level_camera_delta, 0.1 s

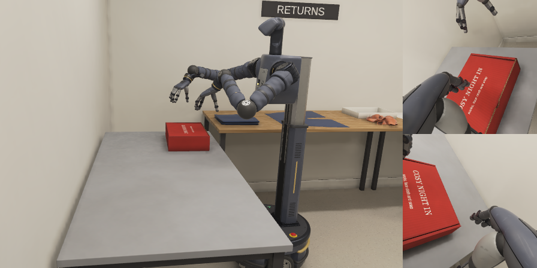R -118 373 2254, -6 100 -7, -66 -9 -75, 96, tips 15 -12 123, 21 105 124, 4 106 126, -13 106 122, -28 104 102. L 48 376 2017, 1 100 -1, 90 -1 -44, 96, tips 15 12 123, 21 -105 125, 4 -106 125, -12 -107 121, -28 -103 103. Base. Camera 586, 1 25 97, 100 -3 0

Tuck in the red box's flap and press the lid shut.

R498502499500500499500t500500500i500500500m500500500r500500500l500500500 L499502500500500499500i500499499m500500499r500501500l500498500
